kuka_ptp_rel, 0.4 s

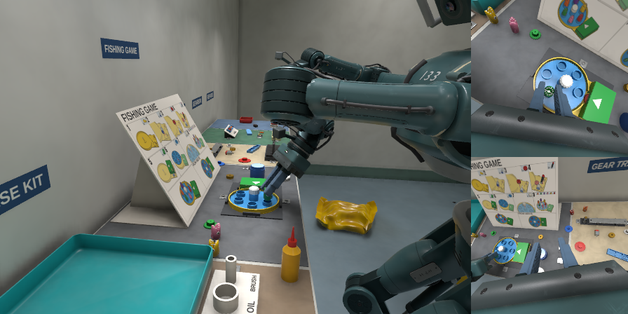R joints 93 67 -78 113 -96 58 18, 533 -225 243, 62 38 -68, 53 -85 0, 35. L joints 94 13 -109 112 -121 97 134, 439 65 57, 51 32 -80, 54 -84 1, 19. Torso joints 310. Base. Camera 253 786 374, 34 -89 -30, -93 -36 1

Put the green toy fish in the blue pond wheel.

L: PTP_REL {A1 -0.86, A2 -0.15, A3 -0.73, A4 -0.30, A5 -0.99, A6 -0.43, A7 0.41}
L: GRIP(10.2)
